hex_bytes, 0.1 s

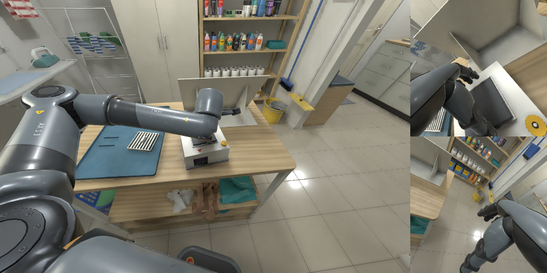R 488 141 133, 0 100 1, 25 -1 97, 96, tips 17 -13 122, 29 106 123, 6 107 125, -18 107 121. L -2 394 425, -1 100 0, 27 0 -96, 96, tips 17 15 121, 29 -108 122, 6 -110 124, -18 -109 120. Base. Head 15 45. Camera 512, 0 71 70, 100 0 0

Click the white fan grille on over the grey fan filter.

8008008008008008000008008008008008008008008008008008008007FC8097DD800800800000800800800800800800800800800800800800800800800800800
